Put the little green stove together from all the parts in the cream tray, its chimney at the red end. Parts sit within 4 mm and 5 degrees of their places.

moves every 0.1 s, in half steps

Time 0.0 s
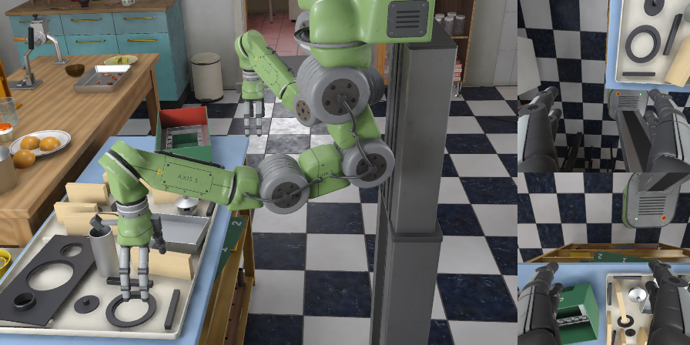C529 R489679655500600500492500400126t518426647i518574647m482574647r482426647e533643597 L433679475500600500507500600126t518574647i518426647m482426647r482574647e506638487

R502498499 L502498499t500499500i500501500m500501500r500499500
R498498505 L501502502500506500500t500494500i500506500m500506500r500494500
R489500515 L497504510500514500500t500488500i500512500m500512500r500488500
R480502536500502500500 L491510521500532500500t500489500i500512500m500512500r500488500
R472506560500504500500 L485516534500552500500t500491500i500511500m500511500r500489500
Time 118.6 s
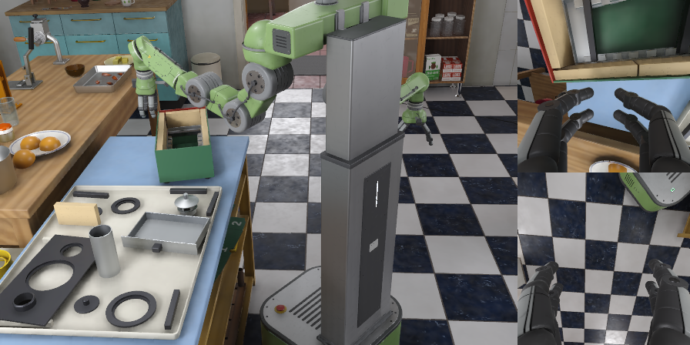C529 R646756761500600500400500499126t518426647i518574647m482574647r482426647e590695710 L387695725493598517500517401029t519523646i518478646m482477647r482523646e450654668

L426538405490506503500
L430538404492508502500
L435542401491508500500
L438542397491508500500
L441540395491508500500
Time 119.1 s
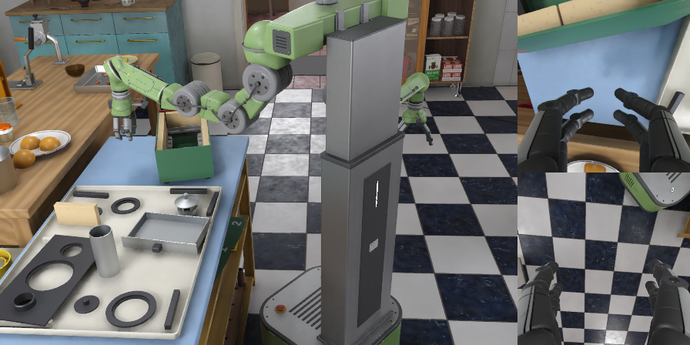C529 R646756761500600500400500499126t518426647i518574647m482574647r482426647e590696710 L369706700493599510493509401029t519523646i518478646m482477647r482523646e441657659

L446538395493508499500
L451540392492506497500
L455540391492506497500
L461540390492508497500
L466538391494508497500
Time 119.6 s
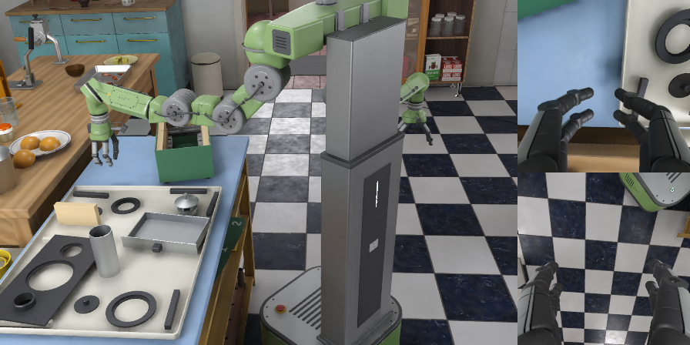C529 R646756761500600500400500499126t518426647i518574647m482574647r482426647e590696710 L357717672497600504486503401029t519523646i518478646m482477647r482523646e433660648

L472540398494508497500
L477538408496506497500
L486532429496504497500
L492524450497504499500
L496514475
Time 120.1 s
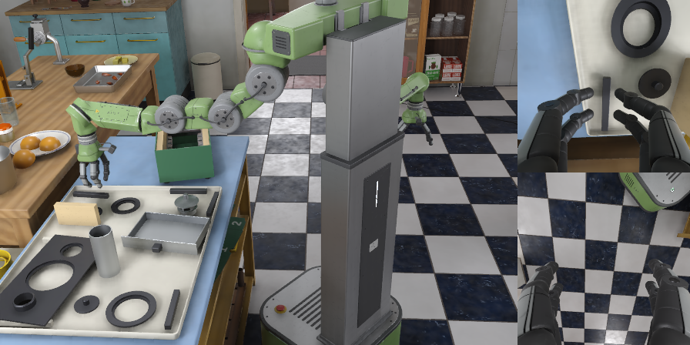C529 R646756761500600500400500499126t518426647i518574647m482574647r482426647e590696710 L352725653500600501482501402029t519523646i518478646m482477647r482523646e428661639

L501508488
hold
hold
hold
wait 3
L503498501
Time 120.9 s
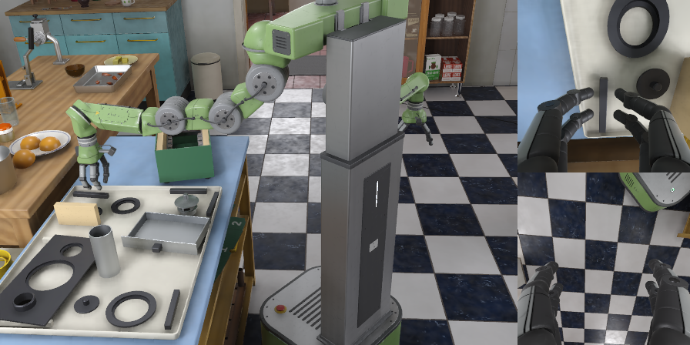C529 R646756761500600500400500499126t518426647i518574647m482574647r482426647e590696710 L352726652500600500482500402029t519523646i518478646m482477647r482523646e428662638

hold
L503498501
hold
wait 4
L502508499
L502518499
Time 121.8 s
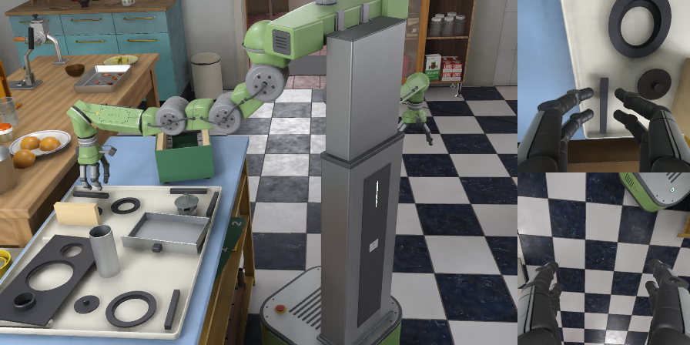C529 R646756761500600500400500499126t518426647i518574647m482574647r482426647e590696710 L352727653500600500482500402029t519523646i518478646m482477647r482523646e428662638

L502530499499500498500
L502534499
L502534499
L502528499
L502518499
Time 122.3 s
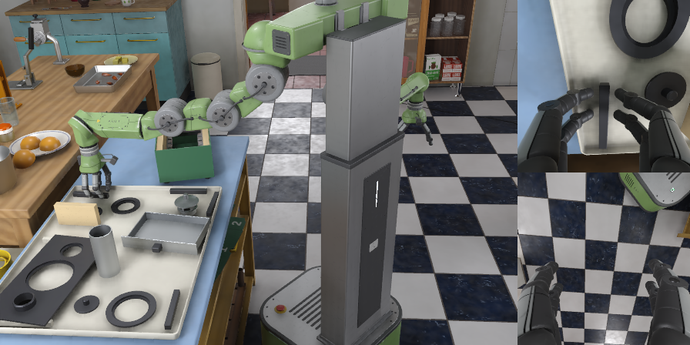C529 R646756761500600500400500499126t518426647i518574647m482574647r482426647e590696710 L352736653501600500482500402029t519523646i518478646m482477647r482523646e427664639

L502508499
hold
hold
Lt500498500i500502500m500503500r500498500
Lt500493500i500507500m500508500r500493500
Lt500489500i500511500m500512500r500489500
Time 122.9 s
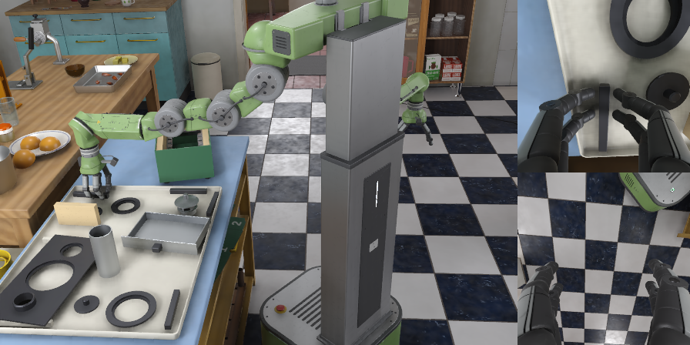C529 R646756761500600500400500499126t518426647i518574647m482574647r482426647e590696710 L352736653501600500482500402025t519521646i518479646m482479647r482522646e427664639

Lt500490500i500510500m500507500r500489500
Lt500496500i500504500m500506499r500496500
Lt500499500m500502499
Lt500494497i500511495m500512495r500491496
Lt500487494i500520491m500520491r500482492
Lt500483491i500525487m500525487r500476488
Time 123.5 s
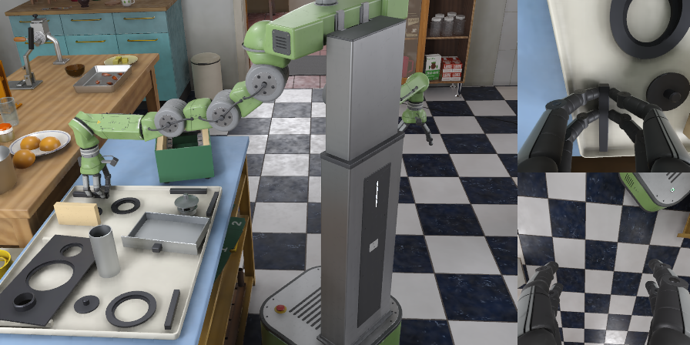C529 R646756761500600500400500499126t518426647i518574647m482574647r482426647e590696710 L352736653501600500482500402011t519513646i518486646m482487646r482514646e427664639

Lt500483492i500524488m500524488
Li500523489
Lt500484493
hold
L502494499
L503484501
L503470505
L506450524500498500500
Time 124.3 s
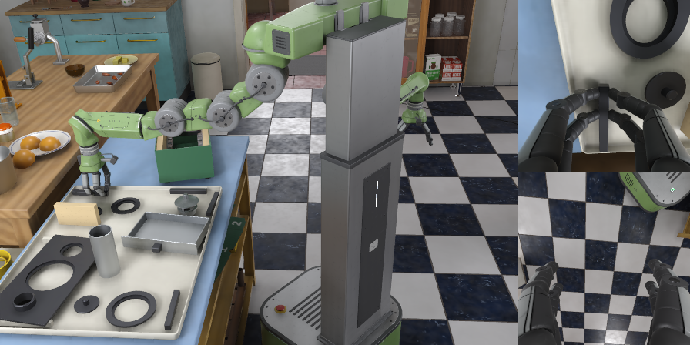C529 R646756761500600500400500499126t518426647i518574647m482574647r482426647e590696710 L352734653501600500482500402010t519513646i518487646m482488646r482514646e428664639

L509432547500496500500
L513422577500494500500
L519426598500494500500
L528434611500492500500
L537444614500492500500
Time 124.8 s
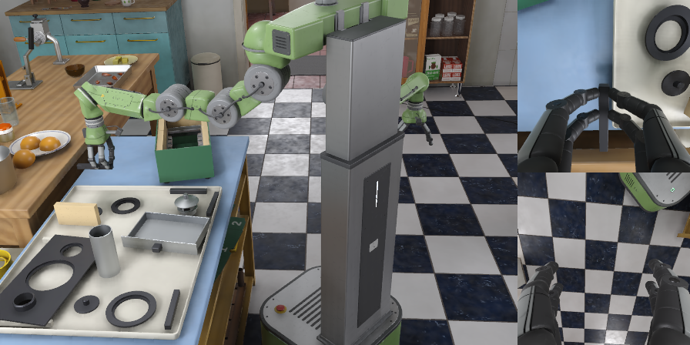C529 R646756761500600500400500499126t518426647i518574647m482574647r482426647e590696710 L356717673500600500487500401010t519513646i518487646m482488646r482514646e429654649

L544446615500492500500
L553446610500492500500
L561446606503490501500
L570448601502490499500
L578450595500492500500
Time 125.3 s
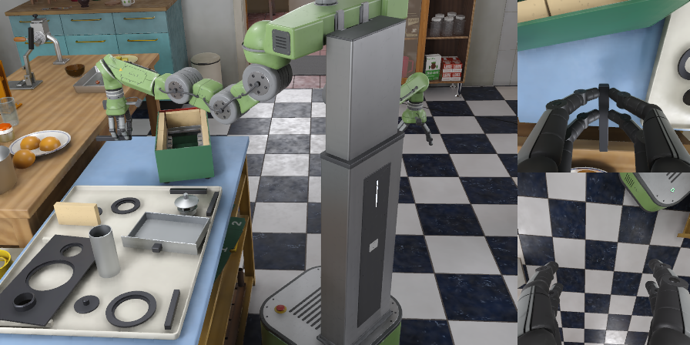C529 R646756761500600500400500499126t518426647i518574647m482574647r482426647e590696710 L370703702500600500495500400010t519513646i518487646m482488646r482514646e436646663

L586448588500492500500
L595450579502492499500
L600448572502490499500
L605450563499490498500
L609452554499492498500
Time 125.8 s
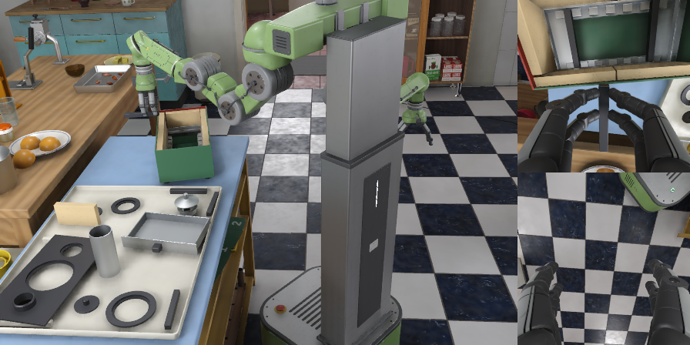C529 R647756761500600500400500499126t518426647i518574647m482574647r482426647e590696710 L394691723500600500503500400010t519513646i518487646m482488646r482514646e451640671

L614460547499492498500
L617476539501492497500
L606508526501492497500
L590542517499494498500
L561574509499496498500t500484492m500523489
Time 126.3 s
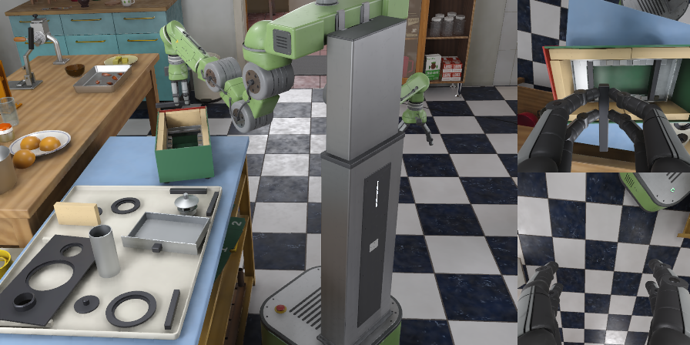C529 R647756761500600500400500499126t518426647i518574647m482574647r482426647e590696710 L421689732500600500510500400010t519513646i518487646m482488646r482514646e466645672

L536592504
L515600499502498499500
L505596497
L501576497
L501554497
